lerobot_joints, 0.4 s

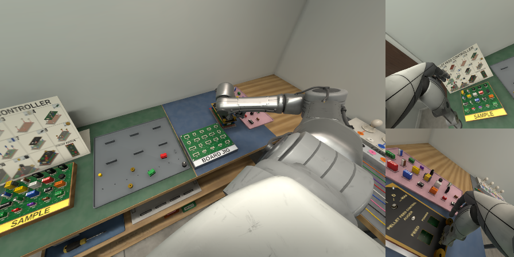R joints 7 79 -30 114 49 -105 146, 420 -618 58, 0 0 -100, -39 -92 0, 13, tips 16 30 122, 18 72 123, 7 47 74, -11 46 65. L joints 52 73 -16 126 73 -100 54, 580 344 417, 0 0 -100, -100 0 0, 104, tips 9 10 133, 25 -112 135, 6 -113 135, -11 -113 131. Torso joints 822. Base. Head -39 48. Camera 117 -51 638, 51 -42 -75, -63 -77 0
{"right_j1.pos": 7.1, "right_j2.pos": 78.6, "right_j3.pos": -30.2, "right_j4.pos": 114.3, "right_j5.pos": 49.0, "right_j6.pos": -104.8, "right_j7.pos": 146.3, "right_grip.pos": 12, "right_thumb_x.pos": 16.4, "right_thumb_y.pos": 30.2, "right_thumb_z.pos": 121.7, "right_index_x.pos": 18.3, "right_index_y.pos": 71.8, "right_index_z.pos": 123.4, "right_middle_x.pos": 7.0, "right_middle_y.pos": 46.7, "right_middle_z.pos": 74.2, "right_ring_x.pos": -10.7, "right_ring_y.pos": 45.7, "right_ring_z.pos": 64.7, "left_j1.pos": 51.9, "left_j2.pos": 73.4, "left_j3.pos": -16.2, "left_j4.pos": 126.3, "left_j5.pos": 73.2, "left_j6.pos": -99.6, "left_j7.pos": 53.9, "left_grip.pos": 100, "left_thumb_x.pos": 8.8, "left_thumb_y.pos": 9.9, "left_thumb_z.pos": 133.1, "left_index_x.pos": 24.9, "left_index_y.pos": -112.5, "left_index_z.pos": 134.8, "left_middle_x.pos": 6.5, "left_middle_y.pos": -112.6, "left_middle_z.pos": 135.3, "left_ring_x.pos": -11.4, "left_ring_y.pos": -113.3, "left_ring_z.pos": 131.3, "t1.pos": 822.0, "forward.pos": 0.0, "left.pos": 0.0, "turn_left.pos": 0.0, "pan.pos": -39.3, "tilt.pos": 48.3}

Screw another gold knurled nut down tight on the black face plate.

{"right_j1.pos": -10.3, "right_j2.pos": 93.8, "right_j3.pos": -31.9, "right_j4.pos": 121.1, "right_j5.pos": 27.6, "right_j6.pos": -64.6, "right_j7.pos": 119.8, "right_grip.pos": 14, "right_thumb_x.pos": 16.8, "right_thumb_y.pos": 29.9, "right_thumb_z.pos": 121.7, "right_index_x.pos": 18.6, "right_index_y.pos": 71.4, "right_index_z.pos": 123.3, "right_middle_x.pos": 7.0, "right_middle_y.pos": 46.7, "right_middle_z.pos": 79.2, "right_ring_x.pos": -10.6, "right_ring_y.pos": 43.7, "right_ring_z.pos": 71.5, "left_j1.pos": 51.6, "left_j2.pos": 73.3, "left_j3.pos": -16.3, "left_j4.pos": 126.4, "left_j5.pos": 72.9, "left_j6.pos": -99.3, "left_j7.pos": 53.9, "left_grip.pos": 100, "left_thumb_x.pos": 8.8, "left_thumb_y.pos": 9.9, "left_thumb_z.pos": 133.1, "left_index_x.pos": 24.9, "left_index_y.pos": -112.5, "left_index_z.pos": 134.8, "left_middle_x.pos": 6.5, "left_middle_y.pos": -112.6, "left_middle_z.pos": 135.3, "left_ring_x.pos": -11.4, "left_ring_y.pos": -113.3, "left_ring_z.pos": 131.3, "t1.pos": 824.5, "forward.pos": 0.0, "left.pos": 0.0, "turn_left.pos": 0.0, "pan.pos": -39.2, "tilt.pos": 48.3}
